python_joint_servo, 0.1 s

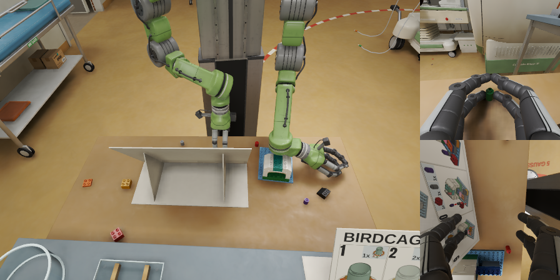R joints -42 -39 30 104 141 117 10, 240 -56 93, 0 0 -100, -99 14 0, 100, tips 19 -58 147, 18 58 146, -18 58 147, -18 -58 146. L joints -12 -16 16 58 83 94 2, 346 375 31, 17 90 -41, 98 -18 0, 0, tips 19 8 146, 18 -5 146, -18 -14 147, -18 14 147. Torso joints 809. Base. Camera 904 -57 802, -68 -5 -73, 1 100 -7
right.servo_j([-0.726, -0.674, 0.526, 1.813, 2.454, 2.047, 0.178])
right.gripper.move(0.100)
right.move_thumb(0.019, -0.058, 0.147)
right.move_index(0.018, 0.058, 0.146)
right.move_middle(-0.018, 0.058, 0.147)
right.move_ring(-0.018, -0.058, 0.146)
left.servo_j([-0.212, -0.283, 0.281, 1.017, 1.452, 1.644, 0.031])
left.gripper.move(0.000)
left.move_thumb(0.019, 0.008, 0.146)
left.move_index(0.018, -0.005, 0.146)
left.move_middle(-0.018, -0.014, 0.147)
left.move_ring(-0.018, 0.014, 0.147)
torso.move(0.809)
base.move(0.000, 0.000, 0.000)

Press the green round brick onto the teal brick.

right.servo_j([-0.726, -0.673, 0.526, 1.812, 2.454, 2.048, 0.177])
right.move_middle(-0.018, 0.057, 0.147)
left.servo_j([-0.211, -0.282, 0.280, 1.016, 1.452, 1.642, 0.033])
left.move_thumb(0.019, 0.005, 0.145)
left.move_index(0.018, -0.002, 0.144)
left.move_middle(-0.018, -0.007, 0.145)
left.move_ring(-0.018, 0.007, 0.145)
